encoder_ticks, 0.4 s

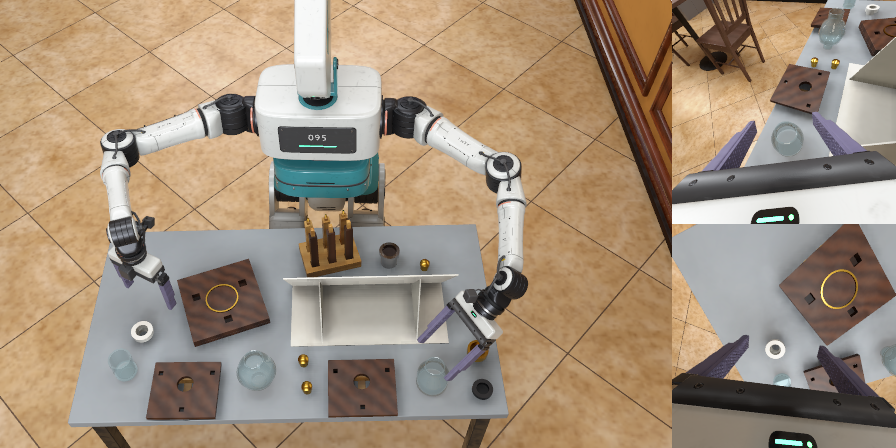R joints 99 62 -93 82 -87 95 -133, 500 -420 147, 0 0 -100, 44 90 0, 128. L joints 95 51 -107 58 -40 58 -68, 651 310 139, 37 -59 -72, -85 -53 0, 104. Torso joints 249. Base. Camera 1439 137 1655, -62 -5 -79, -5 100 -2
3169,2752,993,2983,1061,3131,530,128,3133,2629,833,2702,1598,2713,1275,104,249,0,0,2048

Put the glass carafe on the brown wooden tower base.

3169,2752,993,2983,1061,3131,531,128,3111,2635,837,2713,1603,2679,1278,104,249,0,0,2048
